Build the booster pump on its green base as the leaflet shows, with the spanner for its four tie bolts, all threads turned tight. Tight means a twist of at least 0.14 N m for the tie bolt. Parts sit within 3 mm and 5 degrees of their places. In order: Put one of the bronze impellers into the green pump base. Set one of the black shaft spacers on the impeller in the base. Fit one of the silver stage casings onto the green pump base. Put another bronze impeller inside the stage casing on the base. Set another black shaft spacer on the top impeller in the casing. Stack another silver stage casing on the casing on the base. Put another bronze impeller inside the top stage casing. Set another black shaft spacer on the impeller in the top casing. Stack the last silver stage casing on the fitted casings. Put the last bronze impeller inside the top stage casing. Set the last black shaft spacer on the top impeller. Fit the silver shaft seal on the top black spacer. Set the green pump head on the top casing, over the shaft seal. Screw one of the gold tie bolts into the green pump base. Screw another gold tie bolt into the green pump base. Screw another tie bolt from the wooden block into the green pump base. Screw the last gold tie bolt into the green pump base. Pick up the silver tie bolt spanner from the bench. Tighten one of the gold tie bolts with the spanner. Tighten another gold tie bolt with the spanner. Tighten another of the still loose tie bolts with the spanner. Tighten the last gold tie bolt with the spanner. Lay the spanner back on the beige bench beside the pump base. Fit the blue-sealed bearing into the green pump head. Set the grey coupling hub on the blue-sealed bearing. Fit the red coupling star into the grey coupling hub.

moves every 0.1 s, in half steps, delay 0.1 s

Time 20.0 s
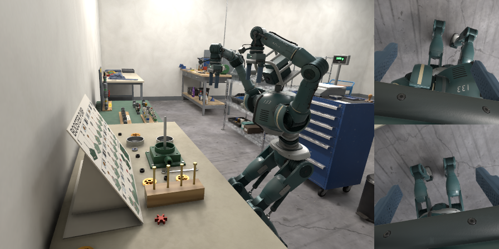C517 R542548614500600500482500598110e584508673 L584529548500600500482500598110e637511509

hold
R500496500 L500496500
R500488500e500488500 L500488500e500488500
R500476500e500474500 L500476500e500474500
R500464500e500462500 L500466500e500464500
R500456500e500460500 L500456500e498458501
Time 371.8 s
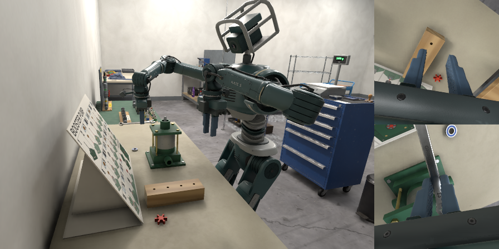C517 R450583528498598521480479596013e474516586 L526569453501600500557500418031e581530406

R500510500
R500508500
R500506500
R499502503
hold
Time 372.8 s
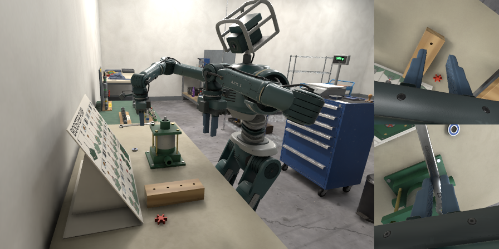C517 R450586529502599516480485597013e473518588 L526569453501600500557500418031e581530406

R500508500476502487500
R500504500485502492500
R500500500495500498500
hold
hold
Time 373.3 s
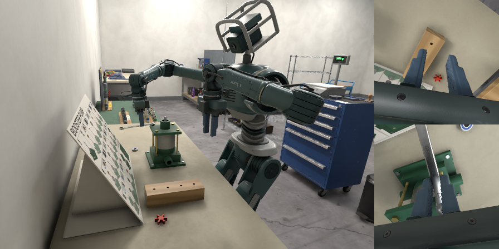C517 R450587529509600502480500598013e473522595 L526569453501600500557500418031e581530406

R500486500
R500474500504500503500
R501468497519500511500
R502474495533500517500e509460437
R502496495527500514500
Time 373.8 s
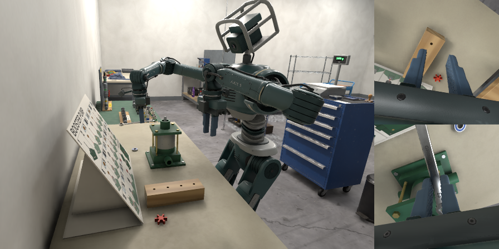C517 R450582528503599511480490597013e473518593 L526569453501600500557499418031e581530406

R501516497512500507500
R499516503
hold
R500500500
hold
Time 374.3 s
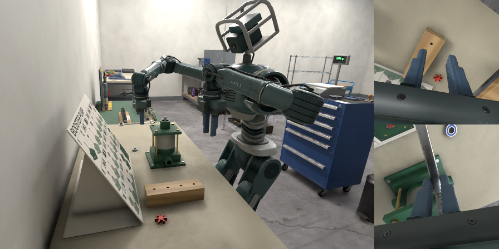C517 R450584528499598520481480596013e474516586 L526569453501600500557500418031e581530406

R500502500
R502506499
R503510501
R503510501501500502500
R500506500
R498502501
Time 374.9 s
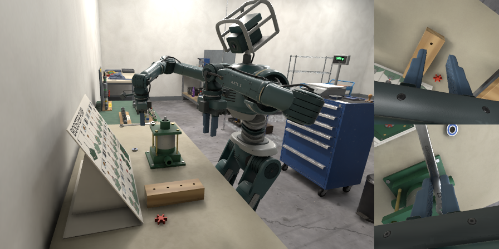C517 R450586528498598521481479596013e474517586 L526569453501600500557500418031e581530406

R497500504
R496500506
R497500504499500498500
R498502501490500494500
R500504500479500490500
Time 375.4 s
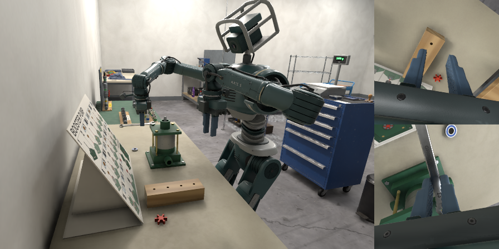C517 R450586529499598521481480596013e474517586 L526569453501600500557500418031e581530406

R501506502476502487500
R500506500476500487500
R501504497486500494500
hold
hold
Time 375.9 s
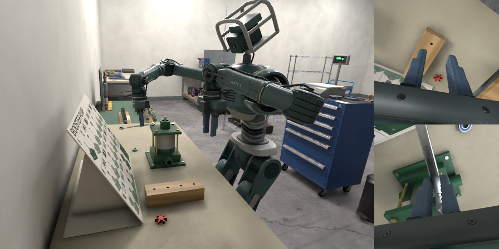C517 R450587529508600503480499598013e473521595 L526569453501600500557500418031e581530406

hold
R500486500
R500474500503500501500
R501468497518500509500
R503472496533500517500
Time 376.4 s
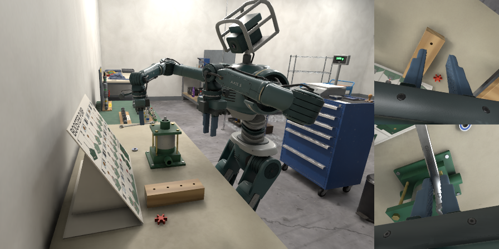C517 R450585529507600503480498598013e473519595 L526569453501600500557500418031e581530406

R503494496527500514500
R501516497512500507500
R499518503
hold
hold
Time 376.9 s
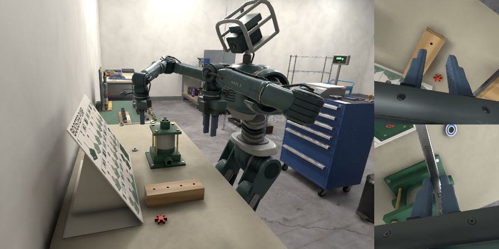C517 R450584528498598521481479596013e474516586 L526569453501600500557500418031e581530406

hold
R499504498501500502500
R499508498500502504500
R500508500
R499506503
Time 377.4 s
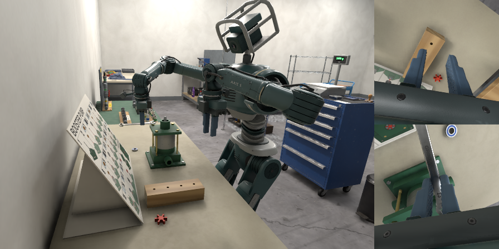C517 R450585528497598521482479596013e474517586 L526569453501600500557500418031e581530406

hold
R499500503
R497500504
R497500504
R499502503491500495500
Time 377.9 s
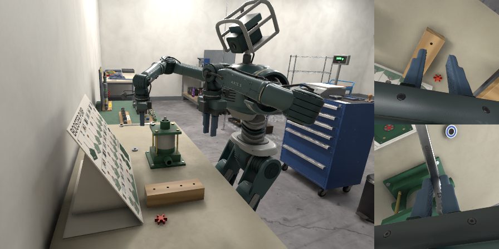C517 R450586529497598520482479596013e474517587 L526569453501600500557500418031e581530406

R500504500479500490500
R500506500474500488500
R500508500476500487500
R500504500485500492500
hold
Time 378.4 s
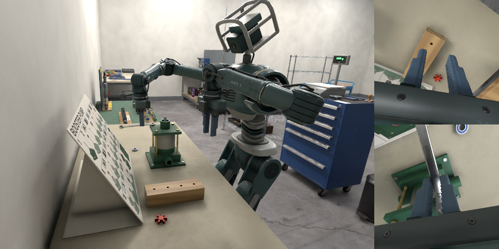C517 R450587529504600504481497598013e473520595 L526569453501600500557500418031e581530406

hold
hold
R500486500
R500474500504500503500
R501468497521500510500e506466463
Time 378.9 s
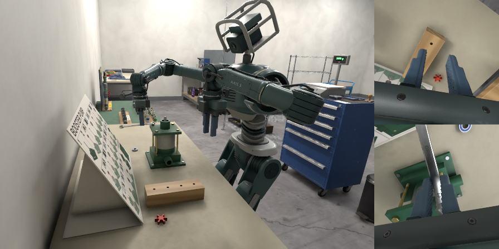C517 R450585529506600502481499598013e473520596 L526569453501600500557500418031e581530406

R502474495535500516500e508464436
R502494495527500514500e506480448
R502516499512500505500
R499516503504500503500
hold
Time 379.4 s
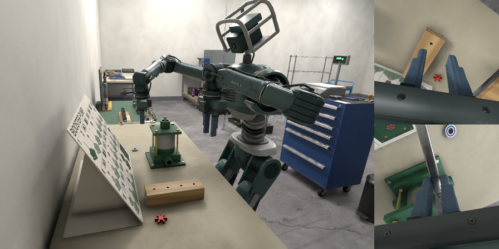C517 R450584528497598521482479596013e474515587 L526569453501600500557500418031e581530406

hold
hold
R500506500499500498500
R502510499500500496500
R502508499
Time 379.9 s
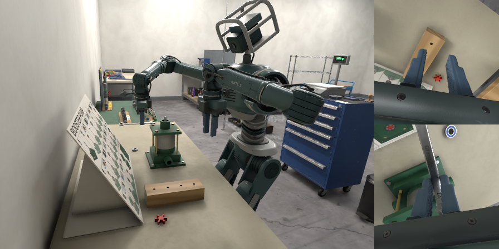C517 R450585528497598521482479596013e474516586 L526569453501600500557500418031e581530406

R500504500
R499502503
R497502504
R497500504
R499500503497500499500
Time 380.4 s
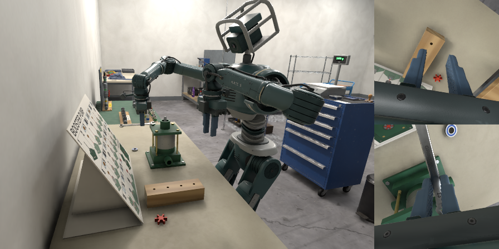C517 R450586529498598521482479596013e474517586 L526569453501600500557500418031e581530406

R499502503489500496500
R500504500480500492500
R500506500476500487500
R500508500478500486500
R500506500485500492500
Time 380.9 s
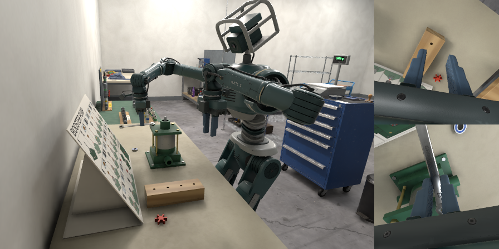C517 R450587529505600507481494598013e473519593 L526569453501600500557500418031e581530406

hold
hold
R502486499
R502472499504500503500
R501468497519500511500
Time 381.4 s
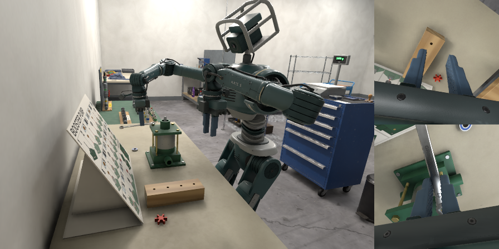C517 R450586529507600502481499598013e473520596 L526569453501600500557500418031e581530406

R502474495533500517500
R500494496529500513500
R502514499513500505500
R499518503
hold
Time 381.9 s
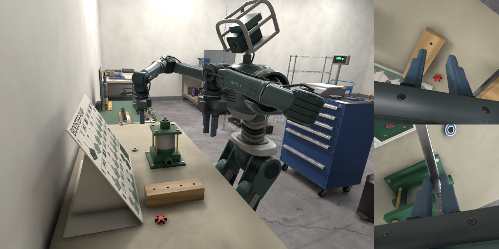C517 R450584528498598521482479596013e474516586 L526569453501600500557500418031e581530406

hold
hold
R500504500500500504500
R500508500
R500508500499500503500
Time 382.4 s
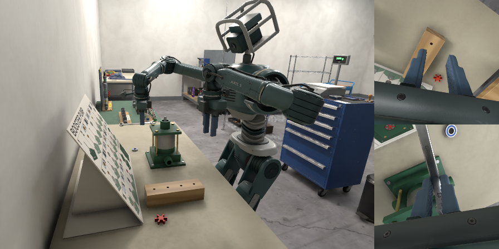C517 R450585528497598521482479596013e474516586 L526569453501600500557500418031e581530406

R500506500
hold
R499500503
R498500505
R498500505498500501500
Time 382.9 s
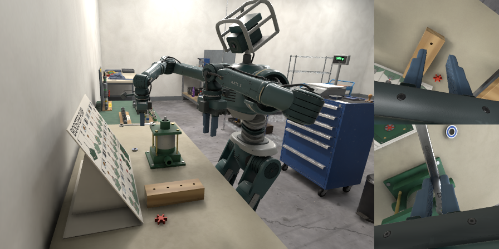C517 R450586529496598520482479596013e474517587 L526569453501600500557500418031e581530406

R497502504489500496500
R498504501479500490500
R500506500476500487500
R500506500479500488500e500508536
R502504499486500494500
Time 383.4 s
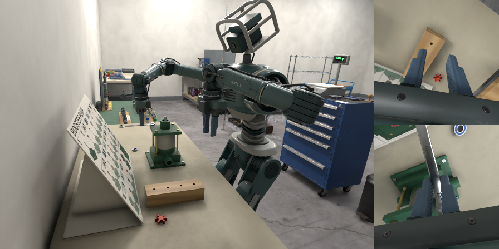C517 R450587529503600506481495598013e473519594 L526569453501600500557500418031e581530406

R500502500495500498500
hold
hold
R498500505500518500500
R498500514500536500500
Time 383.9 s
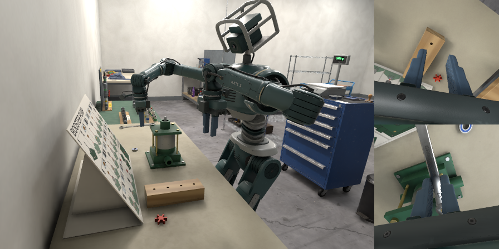C517 R450587529505600502483499598013e473520597 L526569453501600500557500418031e581530406

R498500519500546500500
R502500521500550500500
R503500523500554500500
R504500522500556500500
R506500521500554500500
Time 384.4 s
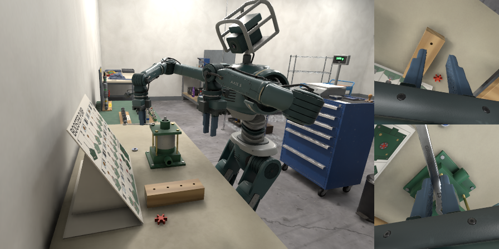C517 R450588535505600499528499596013e474519603 L526569453501600500557500418031e581530406

R508498521500554500500
R511498522500554500500
R512498521500554500500e507488523
R515498517502556499500e508484521
R517498516502556499500e508488521
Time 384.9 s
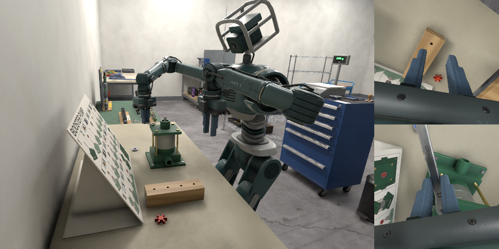C517 R453588541504600496571500571013e475517610 L526569453501600500557500418031e581530406

R518498513500554500500e509490522
R520500513500554500500e508492521
R521500510500554500500e508488516
R522500509499556498500
R523498506499554498500
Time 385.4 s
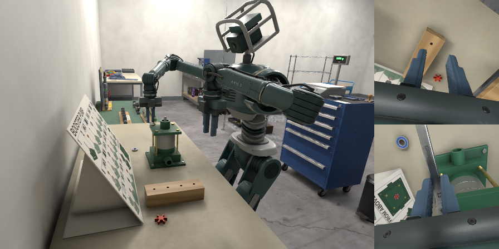C517 R459588544502600495596499527013e477514615 L526569453501600500557500418031e581530406

R522498505500552500500
R520498504500548500500
R516498501500540500500
R510498502499524498500
hold
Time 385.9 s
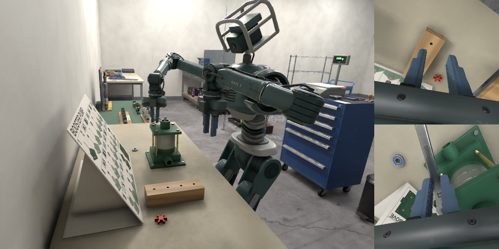C517 R464588545500600494599499488013e479512618 L526569453501600500557500418031e581530406

hold
hold
R498498501500498500500
R495498503500492500500
R494498510500492500500
R495500513
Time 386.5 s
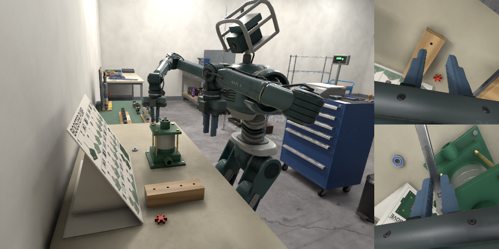C517 R463587546501600494600499490013e479512618 L526569453501600500557500418031e581530406

hold
hold
R500500500
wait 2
R499500507
R498500514
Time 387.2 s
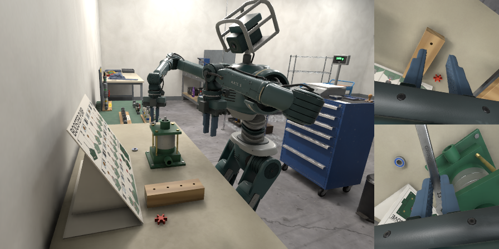C517 R463587547501600494600499491013e479513620 L526569453501600500557500418031e581530406

R496498515
R497494513
R499482507
R505468502
R530458494501502497500e509474500
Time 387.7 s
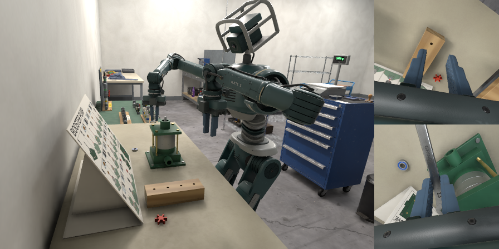C517 R462586550501600494600499491013e481513623 L526569453501600500557500418031e581530406

R560454490502504495500e511468499
R581452487503504492500e511468499
R589454485502504490500e510470493
R592464474501504488500
R590478460502506486500
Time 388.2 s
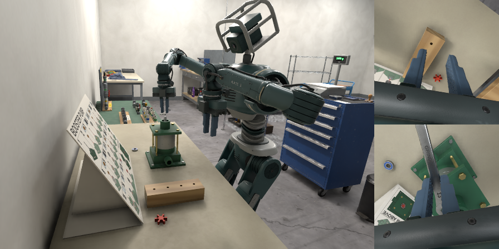C517 R478574547505600495599494488013e483505623 L526569453501600500557500418031e581530406

R576504442503508483500
R555528430503508483500
R526544436502508486500
R508548449499506489500
R500544469
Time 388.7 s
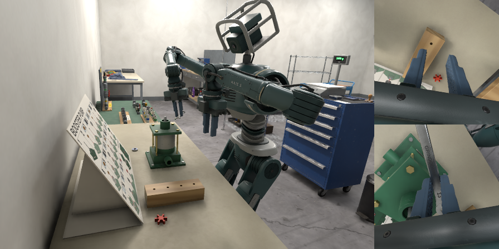C517 R495576533518598497596481481013e479504606 L526569453501600500557500418031e581530406

R498534487e493512481
R499518498e499502494
R500506500500500500500
hold
hold
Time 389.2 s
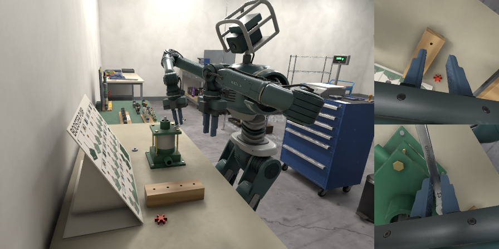C517 R495584529521598496596479480013e477508601 L526569453501600500557500418031e581530406

R501504502504500500500
R501508502508500498500
R500508500508500498500
R500504500
R503502501
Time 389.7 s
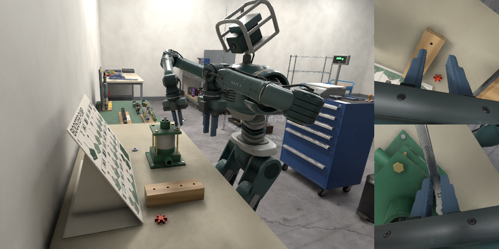C517 R495585529522598501595479479013e476508599 L526569453501600500557500418031e581530406

hold
R503500501
R503500501499500503500
R503502501499500512500
R502504499497500521500
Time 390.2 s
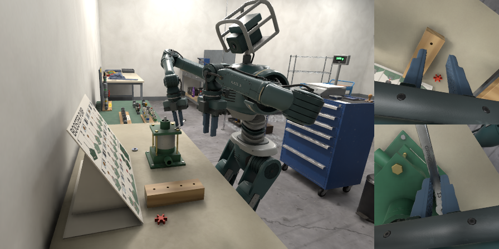C517 R496586529520598500596481479013e476508599 L526569453501600500557500418031e581530406

R499506498498500528500
R500508500499500525500
R500506500499500516500
hold
hold
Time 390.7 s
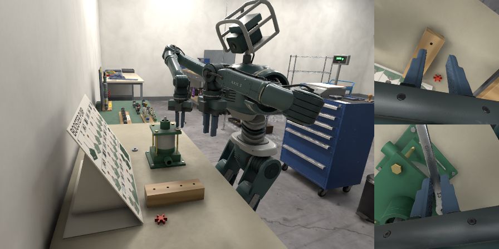C517 R496587529501600498598499479013e478502596 L526569453501600500557500418031e581530406

R500486500
R498472501500500496500
R498468501501500479500
R496474500502500463500
R496496500503500470500
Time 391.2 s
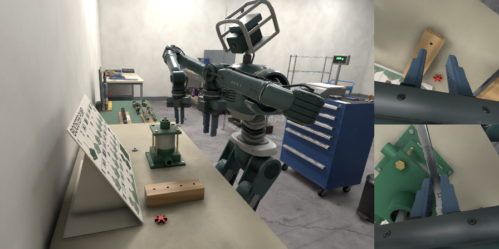C517 R496582529511599499597489479013e478502598 L526569453500600500557500418031e581530406

R497516499502500486500
R502516499
hold
R500500500500500500500
hold
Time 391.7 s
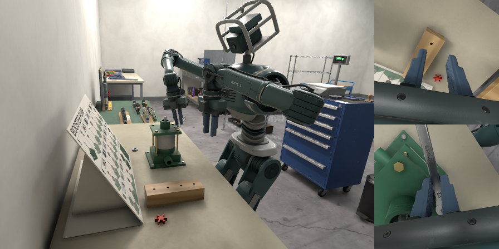C517 R495584529521598500596479479013e476507599 L526569453501600500557500418031e581530406

hold
R500504500504498498500
R498508501505498497500
R498510501
hold
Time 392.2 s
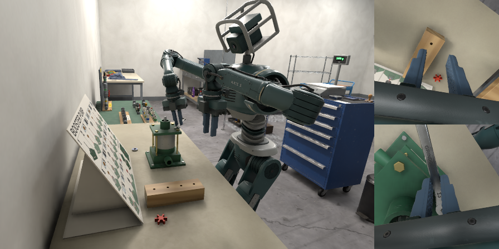C517 R495585529522597503595479479013e476508598 L526569453501600500557500418031e581530406

R503502501e502492495
R504502500e502492495
R506500499
R504500500501500502500
R503502501499500512500
